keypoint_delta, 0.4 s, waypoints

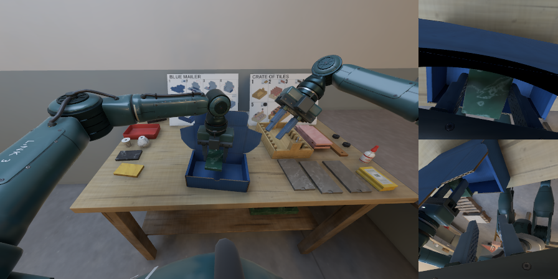R 200 237 353, -59 74 -32, 80 50 -31, 30. L 20 358 362, 0 100 -1, 99 0 -15, 57. Base. Head 6 37. Camera 454, 0 60 80, 100 0 0

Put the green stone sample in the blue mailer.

R500500500 L511508502492500504510501495 B500500500
